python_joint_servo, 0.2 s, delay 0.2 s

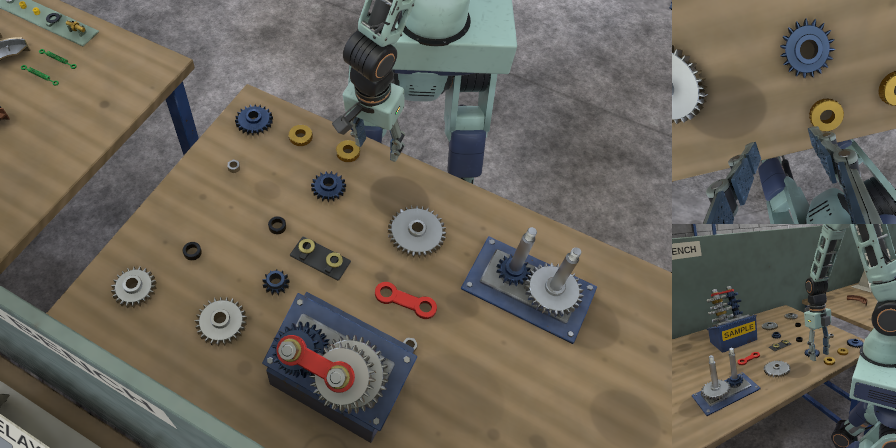R joints 2 20 -25 140 18 32 -15, 270 -102 76, -14 9 -99, -45 -89 -2, 66. Torso joints 380. Base. Camera 1111 -132 1131, -52 -3 -85, -6 100 0
arm.servo_j([0.028, 0.349, -0.432, 2.445, 0.313, 0.565, -0.269])
arm.gripper.move(0.066)
torso.move(0.380)
base.move(0.000, 0.000, 0.000)

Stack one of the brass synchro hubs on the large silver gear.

arm.servo_j([0.201, 0.393, -0.456, 2.446, 0.305, 0.532, -0.448])
